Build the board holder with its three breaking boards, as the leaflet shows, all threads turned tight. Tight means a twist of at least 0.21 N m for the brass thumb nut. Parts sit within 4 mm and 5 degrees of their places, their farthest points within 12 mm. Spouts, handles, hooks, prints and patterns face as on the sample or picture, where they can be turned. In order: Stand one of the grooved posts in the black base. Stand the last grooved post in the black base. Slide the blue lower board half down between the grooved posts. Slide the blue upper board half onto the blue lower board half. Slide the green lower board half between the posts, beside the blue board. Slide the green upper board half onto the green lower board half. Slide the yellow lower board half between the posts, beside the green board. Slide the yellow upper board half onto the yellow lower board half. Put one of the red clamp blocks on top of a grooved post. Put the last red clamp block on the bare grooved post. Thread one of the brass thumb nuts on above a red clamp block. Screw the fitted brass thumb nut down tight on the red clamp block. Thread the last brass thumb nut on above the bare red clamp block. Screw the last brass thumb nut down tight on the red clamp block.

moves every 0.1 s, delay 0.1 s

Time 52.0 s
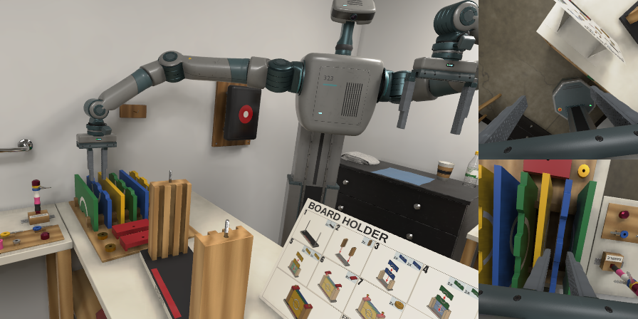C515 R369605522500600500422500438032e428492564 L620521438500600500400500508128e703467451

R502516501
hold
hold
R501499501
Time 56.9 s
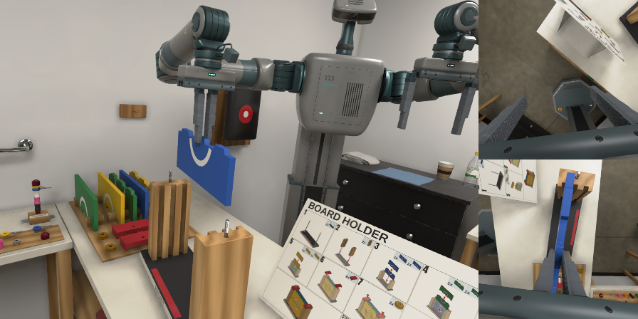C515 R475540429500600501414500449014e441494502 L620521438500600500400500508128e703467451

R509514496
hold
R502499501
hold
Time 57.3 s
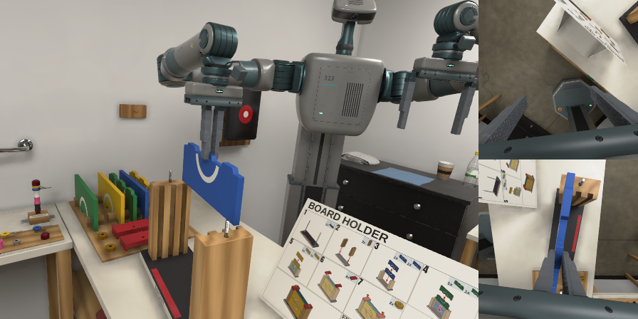C515 R480549424500600501414500449014e442496499 L620521438500600500400500508128e703467451

hold
R501498501
R501499501499501500500
R500501501
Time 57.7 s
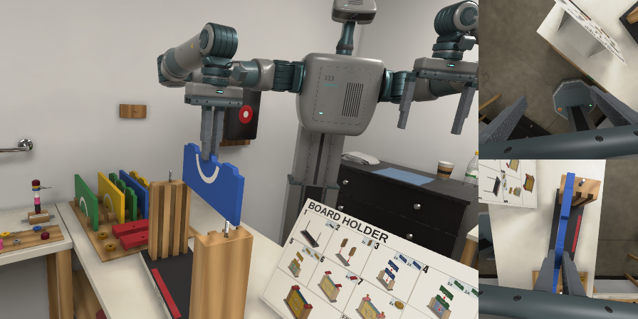C515 R480549424500600501414500449014e443496499 L620521438500600500400500508128e703467451

R500502501
R500503501
R501503501
R501503501
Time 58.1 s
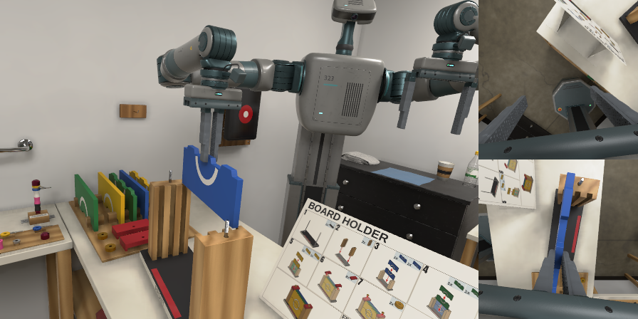C515 R480551424500600500414500449014e442497500 L620521438500600500400500508128e703467451

R502503501
R502503501
hold
R501497501
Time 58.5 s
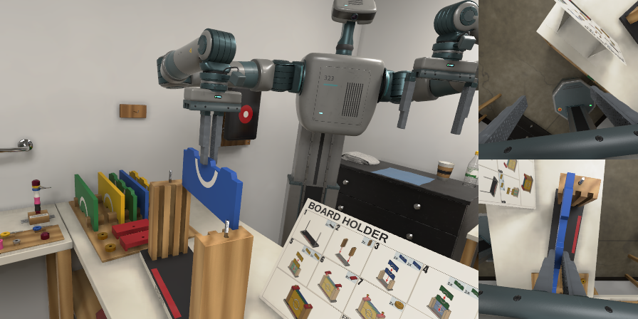C515 R480552424500600499414500449014e442498500 L620520438500600500400500508128e703467451

hold
hold
hold
hold
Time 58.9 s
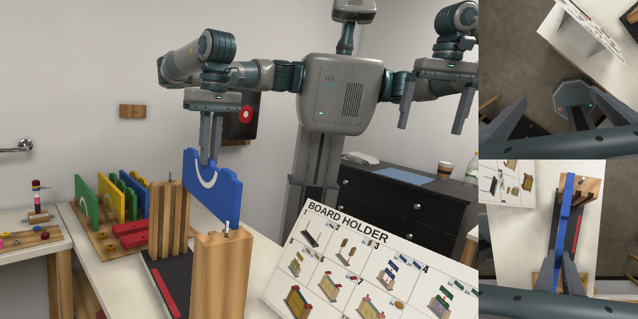C515 R480552424500600500414500449014e442498499 L620521438500600500400500508128e703467451

hold
hold
R503497502
hold
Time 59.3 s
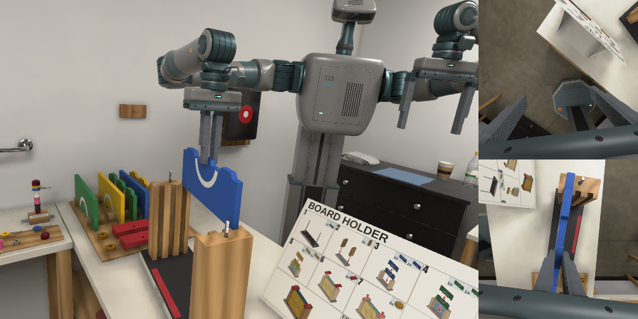C515 R480552424500600500414500449014e442498500 L620520438500600500400500508128e703467451

R504497501
R503498500
R501498500
R499498500
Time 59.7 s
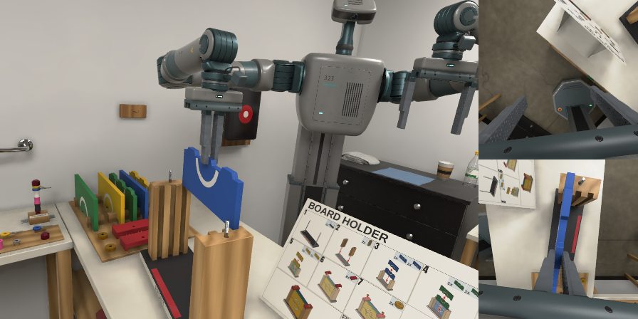C515 R480552424499600500414499449014e442498499 L620521438500600500400500508128e703467451

R499499501
R500499503
hold
R502499502
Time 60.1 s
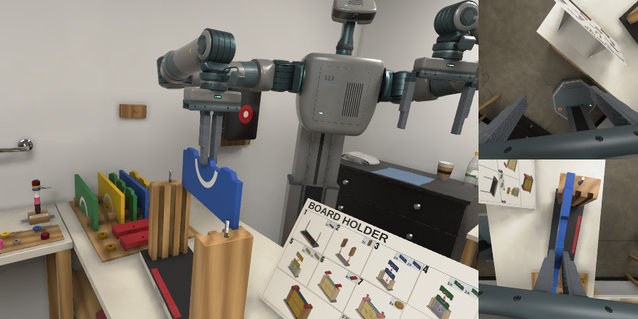C515 R480552424500600500414500449014e442498500 L620521438500600500400500508128e703467451

hold
R502499500
hold
R502498501
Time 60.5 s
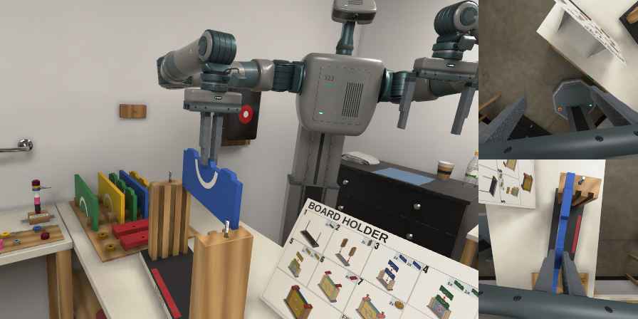C515 R480552424500600500414500449014e442498500 L620521438500600500400500508128e703467451

hold
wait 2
R502508501
R501521501
R501538501
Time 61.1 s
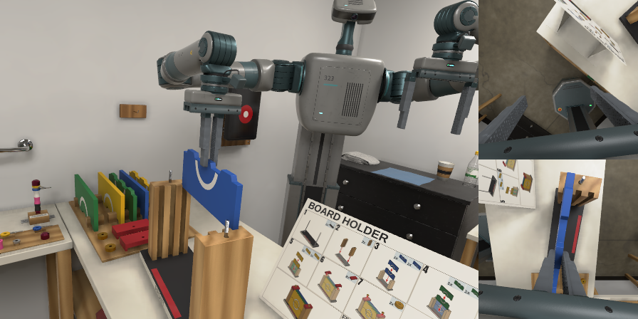C515 R480553424500600500414500449014e442498500 L620521438500600500400500508128e703467451

R501550501
R501557501
R501560501
R501561501e505523499
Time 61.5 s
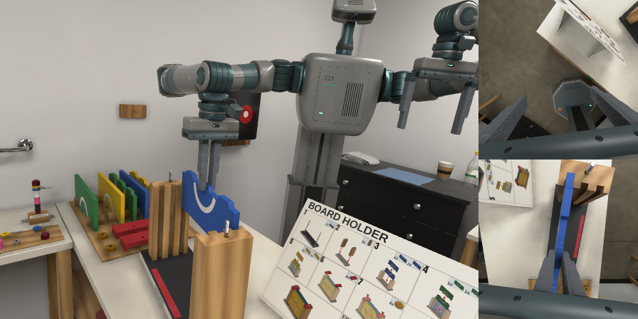C515 R480571424500600500414500449014e442505501 L620521438500600500400500508128e703467451

R501562502e506523498
R501562501
R501560502
R501552501
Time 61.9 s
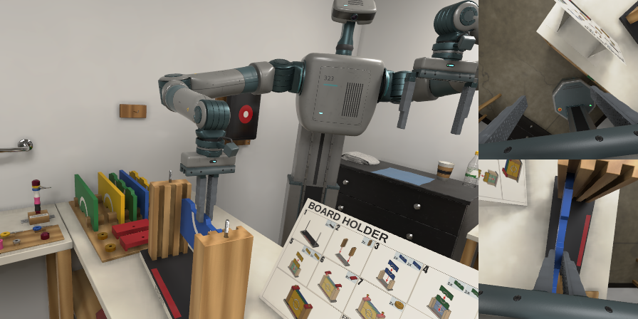C515 R480592424500600500414500449014e444512501 L620521438500600500400500508128e703467451

R501542502
R501529501
R501519501
R501509501
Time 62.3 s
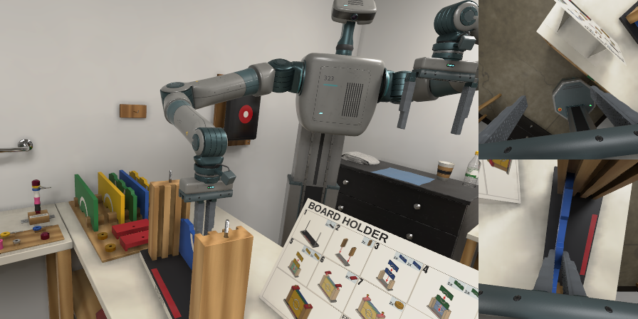C515 R480607424500600500414500449014e446519500 L620521438500600500400500508128e703467451

hold
hold
hold
R501500502500500500510
R501500502500500500504
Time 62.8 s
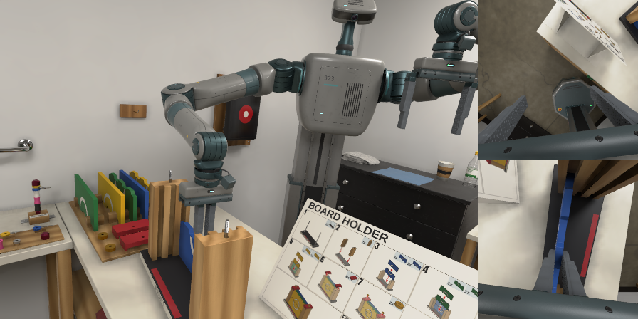C515 R480609424500600500414500449014e447521500 L620521438500600500400500508128e703467451

hold
R501499501
R501493501
R501482501
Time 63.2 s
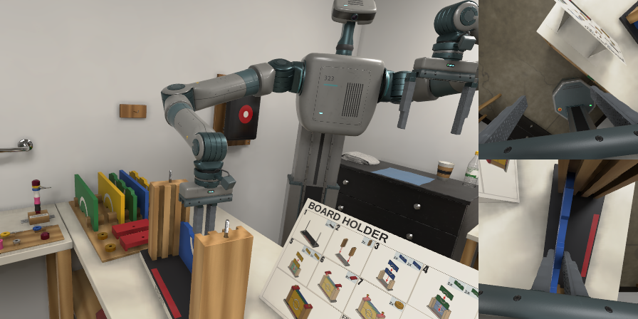C515 R480609424500600500414500449018e447521500 L620521438500600500400500508128e703467451

R501466501
R501449501e494478499
R501437501e493473499
R501430501e494471498
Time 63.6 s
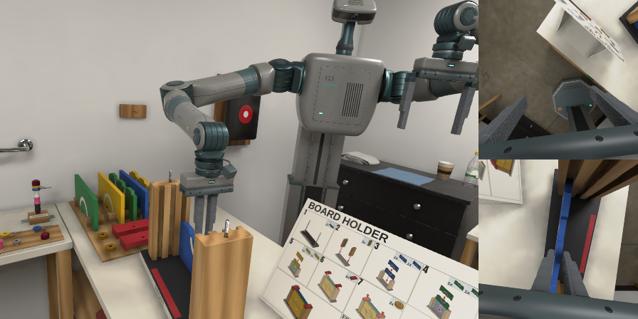C515 R480603424500600500414500449018e445517501 L620521438500600500400500508128e703467451

R500428503
R498428505
R491435515
R481447529501499500500
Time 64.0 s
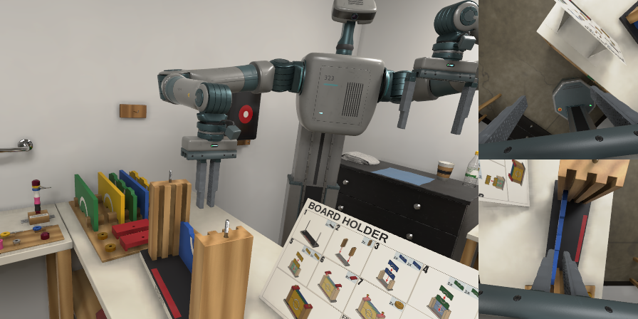C515 R480577424500600499414499449018e442508502 L620521438500600500400500508128e703467451

R470464543501498500500
R463480552
R460491557500498500500
R459497558
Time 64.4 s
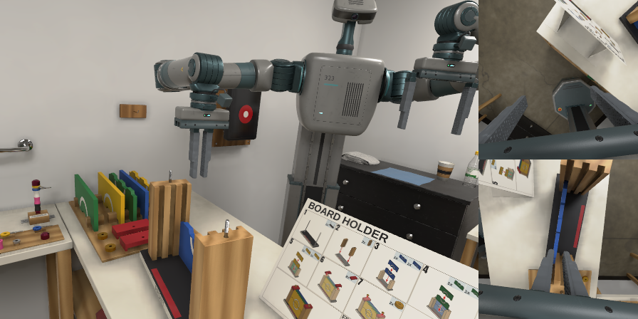C515 R472563436500600500415499448018e436501513 L620521438500600500400500508128e703467451

R458499558500498500500
R458500558501498500500
R459502558501498500514
R459504558
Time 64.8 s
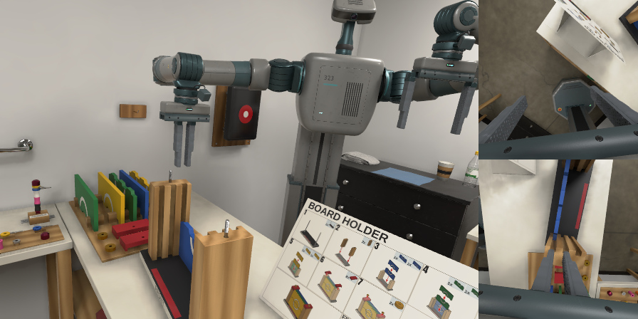C515 R458563455500600499416499446018e429496536 L620520438500600500400500508128e703467451

R458506558500498500500
R458507558500498500500
R459508558500498500500e501481560
R459508558e505482557
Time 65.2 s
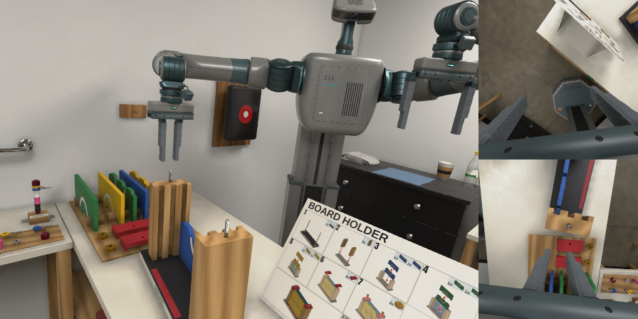C515 R444565474500600500417500444032e428489558 L620521438500600500400500508128e703467451

R459509558500498500500e508481554
R459509558e510480551
R458509558500498501500e512480548
R459508558500498501500e513483545
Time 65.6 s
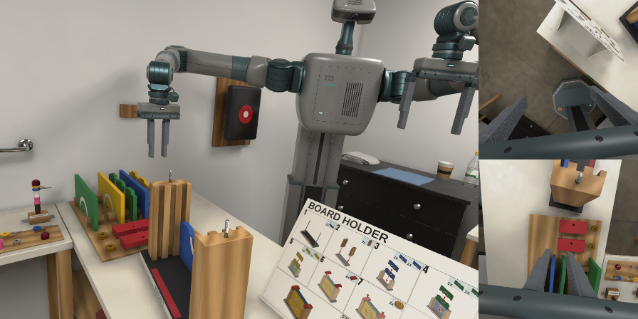C515 R433568491500600499418500443032e430482577 L620521438500600500400500508128e703467451

R458508558
R458509558500498500500
R459509558
R459509558500498500500
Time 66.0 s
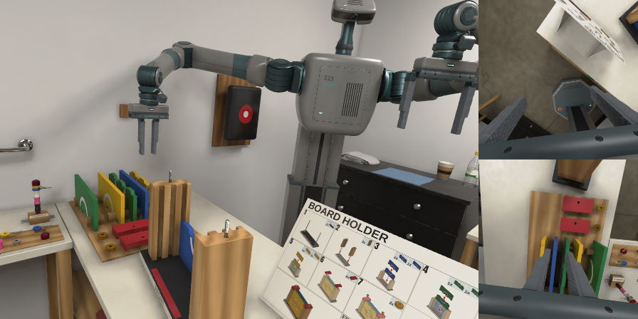C515 R419572510500600499419500441032e435477591 L620520438500600500400500508128e703467451

R459509557e512495527
R459509557501498501500e511499524
R463508551
R470506542
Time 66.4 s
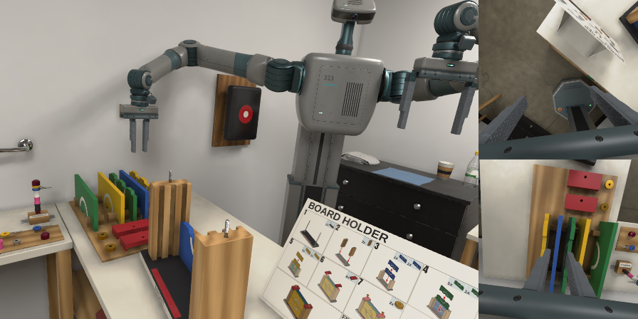C515 R405575529500600499420500440032e440474601 L620520438500600500400500508128e703467451

R480503529500499501500
R490501516
hold
hold
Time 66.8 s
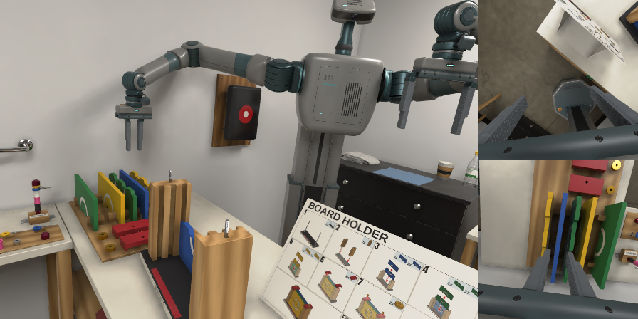C515 R396577543500600500421500438032e442474605 L620520438500600500400500508128e703467451

hold
hold
R501509501
R501521501
R501538501
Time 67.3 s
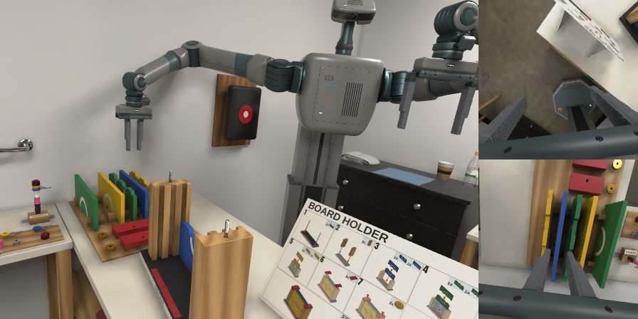C515 R396578543500600500421500438032e442474605 L620521438500600500400500508128e703467451

R500551501
R500560501
R501562500500500500500
R501557501e487523473
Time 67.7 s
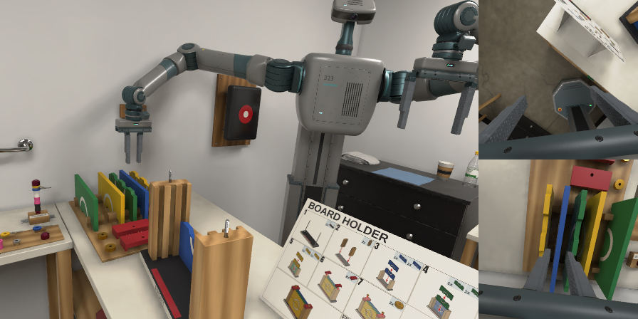C515 R395593543500600500421500438032e439479600 L620521438500600500400500508128e703467451

R501549501
R501539501
R501531501
R501519502
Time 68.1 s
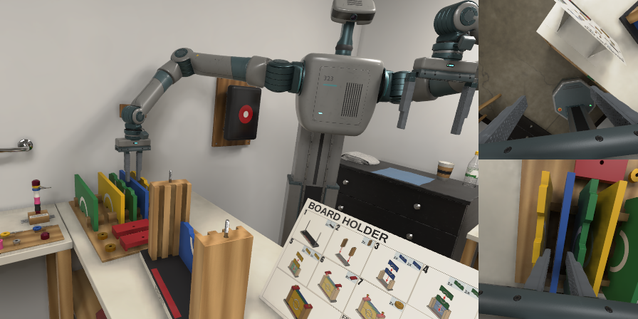C515 R395611543500600500421500438032e434485591 L620521438500600500400500508128e703467451

R501509501
hold
hold
hold
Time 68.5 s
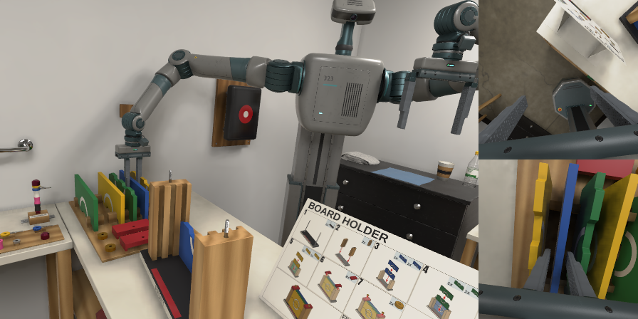C515 R395616543500600500421500438032e433487588 L620521438500600500400500508128e703467451

R501499501500500500468
hold
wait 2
R501492501
R501481501
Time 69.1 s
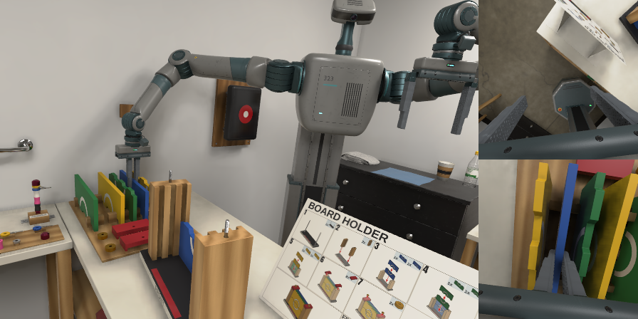C515 R395616543500600500421500438013e433487588 L620521438500600500400500508128e703467451

R501464500
R502446500
R505433497e513479530
R510428491e513481528
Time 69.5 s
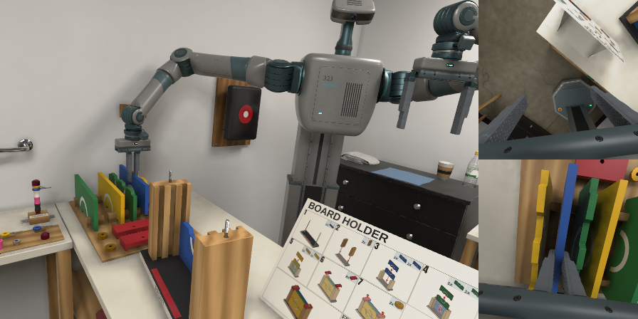C515 R395608543500600500421500438014e435484593 L619521438500600500400500508128e703467451

R516431481
R523438471499501500500
R529443463
R533448458499502500500
